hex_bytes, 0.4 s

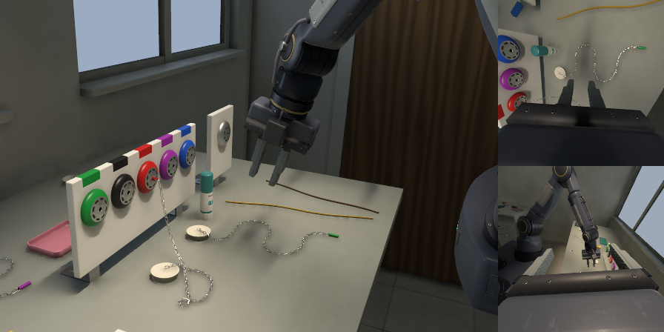R 265 -9 1002, -39 19 -90, -90 -29 33, 110. L 40 308 803, -24 96 15, 90 28 -33, 27. Camera 444, 1 35 94, 100 -4 0

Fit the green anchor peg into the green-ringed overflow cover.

8008008008008008000009819AD838776864E44C03
